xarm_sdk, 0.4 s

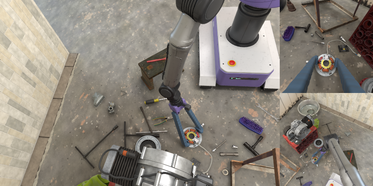R 632 -287 40, 32 36 -88, 75 -67 0, 94. Camera 985 -412 1247, -46 -17 -87, -12 98 -13
arm.set_servo_cartesian([631.6, -287.4, 40.2, -179.8, -28.7, 48.2])
arm.set_gripper_position(422)

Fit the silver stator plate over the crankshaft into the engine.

arm.set_servo_cartesian([632.0, -288.7, 70.5, -180.1, -29.1, 48.3])
arm.set_gripper_position(311)
